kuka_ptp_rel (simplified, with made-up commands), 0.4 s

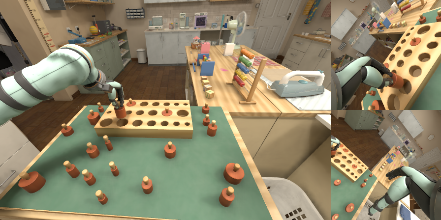R joints 165 60 -93 83 -109 119 -163, 464 -98 434, 0 0 -100, 100 0 0, 81, tips 13 -10 103, 18 89 104, 3 90 105. L joints 88 72 -46 101 101 -95 68, 617 240 139, 0 1 -100, -99 16 0, 2, tips 12 -31 104, 20 -45 105, 5 -47 105. Torso joints 131. Base. Head 7 20. Camera 238 13 410, 79 12 -60, 12 -99 -4

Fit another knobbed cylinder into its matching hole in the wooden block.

L: PTP_REL {A1 2.88, A2 -5.73, A3 -3.62, A4 2.37, A5 -3.03, A6 -2.47, A7 8.80}
L: GRIP(0.0)
